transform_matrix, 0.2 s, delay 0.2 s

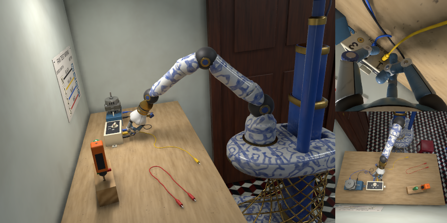R 672 -226 32, 53 -23 -82, 0 96 -28, 27, tips 0 -37 143, -18 -10 95, 7 2 140. Base. Camera 613 1056 664, -11 -91 -39, -98 16 -10
matrix: -0.848 -0.002 0.529 0.672 -0.148 0.961 -0.235 -0.226 -0.508 -0.278 -0.815 0.032; gripper: 0.027; thumb: 0.000 -0.037 0.143; index: -0.018 -0.010 0.095; middle: 0.007 0.002 0.140
base: 0.000 0.000 0.000

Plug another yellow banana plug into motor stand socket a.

matrix: -0.854 0.119 0.507 0.640 0.007 0.976 -0.219 -0.211 -0.521 -0.183 -0.834 0.063; gripper: 0.020; thumb: 0.000 -0.034 0.142; index: -0.018 -0.010 0.096; middle: 0.001 0.000 0.140
base: 0.000 0.000 0.001
